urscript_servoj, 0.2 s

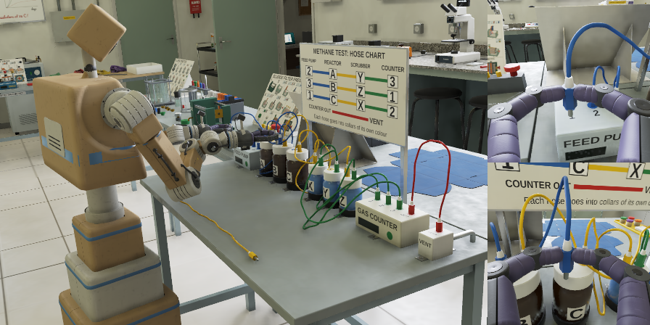R joints 29 -2 -49 93 74 -25 75, 576 -214 199, 93 -36 0, -36 -93 1, 7, tips 0 -14 130, 0 10 131. L joints 61 34 -98 86 43 -30 152, 634 169 160, 96 -27 0, -27 -96 0, 7, tips 0 13 130, 0 -11 131. Torso joints 444. Base. Camera -520 -1652 629, 53 80 -28, 82 -57 -7
servoj([0.4984, -0.0265, -0.8566, 1.6310, 1.2968, -0.4295, 1.3024]) # right
rq_move(240) # right
set_thumb([0.000, -0.014, 0.130]) # right
set_index([0.000, 0.010, 0.131]) # right
servoj([1.0710, 0.5855, -1.7165, 1.5084, 0.7495, -0.5186, 2.6597]) # left
rq_move(240) # left
set_thumb([0.000, 0.013, 0.130]) # left
set_index([0.000, -0.011, 0.131]) # left
set_torso([0.444])
set_base([0.000, 0.000, 0.0000])

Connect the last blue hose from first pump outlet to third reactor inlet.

servoj([0.5249, -0.0303, -0.7990, 1.5432, 1.2070, -0.4288, 1.3809]) # right
rq_move(255) # right
set_thumb([0.000, 0.004, 0.117]) # right
set_index([0.000, -0.016, 0.110]) # right
servoj([1.0087, 0.4902, -1.6250, 1.3024, 0.6821, -0.4061, 2.6935]) # left
rq_move(255) # left
set_thumb([0.000, -0.004, 0.117]) # left
set_index([0.000, 0.015, 0.110]) # left
set_torso([0.443])
